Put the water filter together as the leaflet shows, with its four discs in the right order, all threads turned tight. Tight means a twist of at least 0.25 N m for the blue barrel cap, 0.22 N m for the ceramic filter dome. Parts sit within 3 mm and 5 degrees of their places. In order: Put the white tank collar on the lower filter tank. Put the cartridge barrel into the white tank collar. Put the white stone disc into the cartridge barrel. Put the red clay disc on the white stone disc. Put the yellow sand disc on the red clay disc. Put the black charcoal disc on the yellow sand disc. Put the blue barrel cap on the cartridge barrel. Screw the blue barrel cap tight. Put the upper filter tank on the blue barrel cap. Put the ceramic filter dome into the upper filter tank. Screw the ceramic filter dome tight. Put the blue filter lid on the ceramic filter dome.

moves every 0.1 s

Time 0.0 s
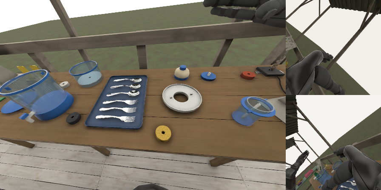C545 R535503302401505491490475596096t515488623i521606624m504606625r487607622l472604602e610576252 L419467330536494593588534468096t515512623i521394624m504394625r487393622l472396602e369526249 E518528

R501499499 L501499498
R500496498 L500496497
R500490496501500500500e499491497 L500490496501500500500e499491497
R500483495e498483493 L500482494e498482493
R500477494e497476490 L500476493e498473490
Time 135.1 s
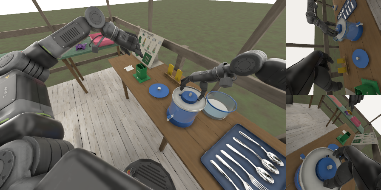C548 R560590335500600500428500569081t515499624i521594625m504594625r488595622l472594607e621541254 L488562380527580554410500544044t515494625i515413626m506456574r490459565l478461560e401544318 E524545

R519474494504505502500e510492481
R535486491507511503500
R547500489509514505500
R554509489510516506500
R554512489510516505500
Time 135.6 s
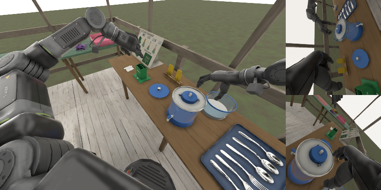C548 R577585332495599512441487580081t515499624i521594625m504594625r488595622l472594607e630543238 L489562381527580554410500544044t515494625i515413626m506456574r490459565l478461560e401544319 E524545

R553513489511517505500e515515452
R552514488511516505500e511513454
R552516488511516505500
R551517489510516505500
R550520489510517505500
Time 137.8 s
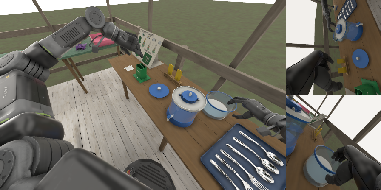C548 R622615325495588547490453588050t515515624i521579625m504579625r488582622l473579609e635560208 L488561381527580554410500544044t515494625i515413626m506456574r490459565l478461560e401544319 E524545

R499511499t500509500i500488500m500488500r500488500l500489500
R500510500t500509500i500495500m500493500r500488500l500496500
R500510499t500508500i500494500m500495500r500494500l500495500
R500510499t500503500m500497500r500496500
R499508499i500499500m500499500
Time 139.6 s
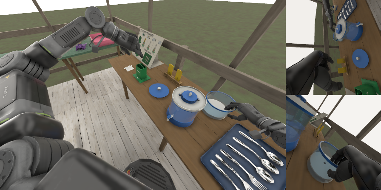C548 R621622325495588547490453588020t515529624i521564625m504564625r488564622l473566609e634564209 L488561381527580554410500544044t515494625i515413626m506456574r490459565l478461560e401544319 E524545

Rt500505500i500495500m500495500r500494500l500495500
Rt500504500i500495500m500495500r500494499l500495500
Rt500504500i500495500m500495500r500494500l500494500
Rt500504500i500494500m500495500r500499500l500494500
Rt500499500i500494500m500495500l501493499
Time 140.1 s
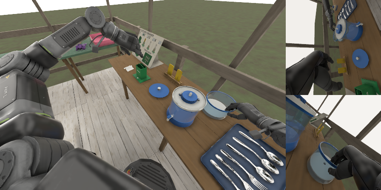C548 R622622325495588547490452587007t515534625i521557626m504557625r488557623l472561610e635564209 L488561381527580554410500544044t515494625i515413626m506456574r490459565l478461560e401544319 E524545

Ri500494500m500495500l501497499
Rt501509497i499496498m500499499r500498499l501497499
Rt502519494i499493496m500498498r500497499l501497499
Rt503526490i499489494m500497497r500496499
Rr500496498
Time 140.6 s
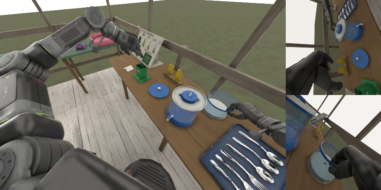C548 R622622325495588547489452587000t516538624i521552625m504552624r488557622l472560610e635564209 L488561381527580554410500544044t515494625i515413626m506456574r490459565l478461560e401544319 E524545

R499495498t502522491i499488495m500495498r500496498
R499482495t501521491e503485495
R499465493500499501500e503474491
R500451493500498500500e501473488
R499444494500497500500e500480486
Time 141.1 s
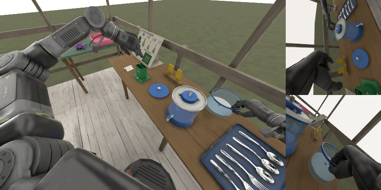C548 R622610323494588546489453588000t516539624i521553625m504552624r487556621l472557609e635556205 L488561381527580554410500544044t515494625i515413626m506456574r490459565l478461560e400544319 E524545

R499441497501496500500
R498441499501495500500
R498441500500495500500
R493442499500495500500
R486444498501495500500
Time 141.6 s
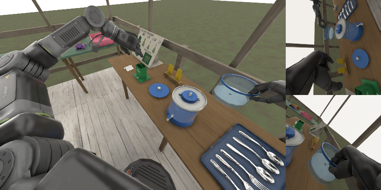C548 R621581322491589545482454587000t516539624i521553625m504552624r487556621l472557609e635550202 L488561380527580554410500544044t515494625i515413626m506456574r490459565l478461560e400544319 E524545

R475449497501495500500e500488503
R463458495500494501500e501487504
R454469494500494501500t499521491m501495497r501497499l500499500e499489504
R448480493501494500500e499490505
R445488493501495500500e500492507
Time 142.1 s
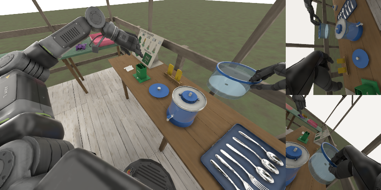C548 R602563320486588545474453585000t516539624i521553625m504552624r488555621l472557609e635545204 L488562381527580554410500544044t515494625i515413626m506456574r490459565l478461560e401544319 E524545

R443492493501495500500
R444494493501496501500
R444495493501495501500
R449499493500496501500
R459506494500496500500
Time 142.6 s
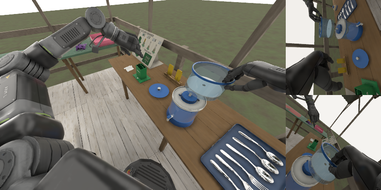C548 R577561317483588544468453582000t516539624i521553625m504552624r488555621l472557609e635542212 L488562381527580554410500544044t515494625i515413626m506456574r490459565l478461560e401544319 E524545

R472513495e499498512
R487520497e500502505
R497518498
R500510498
hold
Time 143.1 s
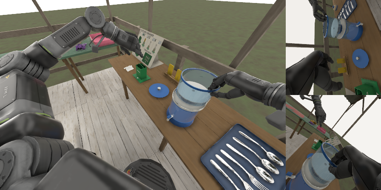C548 R567569316482588543466453582000t516539624i521553625m504552624r488555621l472557609e634542215 L488561381527580554410500544044t515494625i515413626m506456574r490459565l478461560e401544319 E524545

R500499499
hold
R500498499501500500500
R497499497503500498500t498520492l499499500
R493501496504500496500
R493505496503500496500
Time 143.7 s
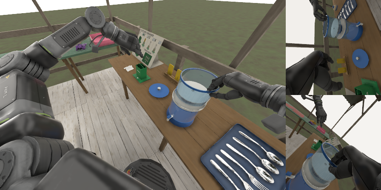C548 R566570315484588545465452580000t516539624i521553625m504552624r488555621l472556609e634543215 L488561381527580554410500544044t515494625i515413626m506456574r490459565l478461560e401544319 E524545

R496508497502500498500t498521491l500498500
R498510498
R500510498
R500510499
R500510499m500495497r500497499l500497499
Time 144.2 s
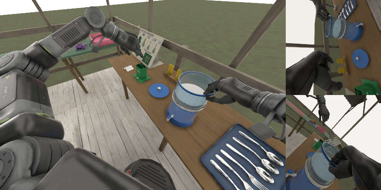C548 R565575315486587547464452580000t516539624i521553625m504552624r488555621l472556609e635545216 L488561381527580554410500544044t515494625i515413626m506456574r490459565l478461560e401544319 E524545

R500507499
hold
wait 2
Rt498517494i499490496m500496498
Rt499506498i500496499m500498499r500499500l500499500
R501499500t500499500i500501500m500501500r500501500l500501500
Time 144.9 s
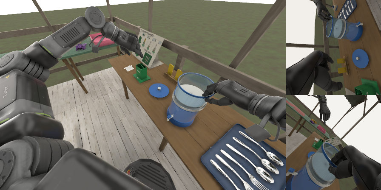C548 R565577315486587547463452579000t516538624i521554625m504552624r488555621l472555609e635546216 L488561381527580554410500544044t515494625i515413626m506456574r490459565l478461560e401544319 E524545

R501498500t500499500i500501500m500501500r500501500
R501497499500500500500t500499500i500501500m500502500r500502500l500502500
R500494499t500498500i500502500m500502500r500502500l500503500
R500483499t499495500i500506500m500506500r500505500l500506500
R501472499t499489500i500512500m500512501r500508500l500508500
